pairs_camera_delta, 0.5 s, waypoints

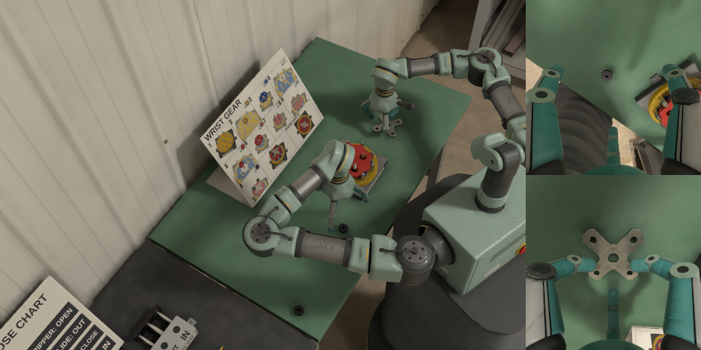R 396 -180 2078, 11 56 82, -84 49 -22, 53, tips 0 -35 136, 30 17 136, -30 17 136. L 217 86 1795, 11 56 82, -65 -59 48, 142, tips 0 82 147, 70 -41 147, -71 -41 147. Base. Camera 1676, -11 -56 -82

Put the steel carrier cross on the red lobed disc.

R: position x=+2 y=+11 z=+16 rotation rx=+0.0 ry=-0.1 rz=+0.0 grip=-7 thumb thumb_x=+0 thumb_y=+4 thumb_z=-2 index index_x=-4 index_y=-2 index_z=-2 middle middle_x=+5 middle_y=-2 middle_z=-2 | L: position x=+0 y=+0 z=+0 index index_x=+0 index_y=+0 index_z=+0 middle middle_x=+0 middle_y=+0 middle_z=+0 | base forward=+0 left=+0 turn_left=+0.0
